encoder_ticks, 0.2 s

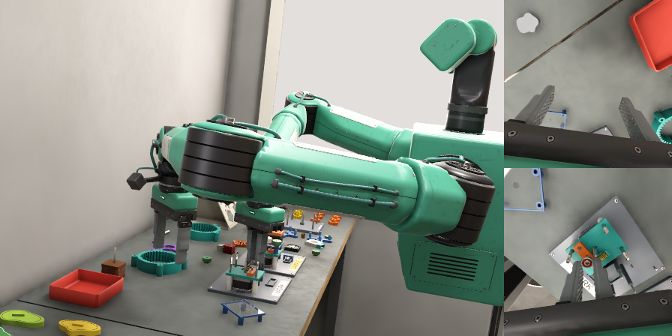R joints 103 23 -108 117 -84 74 31, 448 -35 81, -2 0 -100, 87 -50 -1, 15. L joints 100 39 -100 103 97 -85 -69, 578 163 128, 0 0 -100, 74 -67 0, 90. Torso joints 560. Base. Camera 156 1282 493, 23 -96 -15, -96 -25 10
3217,2314,822,3384,1087,2885,2403,15,3184,2487,914,3220,3147,1086,1265,90,560,0,0,2048

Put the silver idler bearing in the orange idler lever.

3211,2313,818,3383,1080,2882,2405,9,3184,2487,914,3220,3147,1086,1265,90,560,0,0,2048
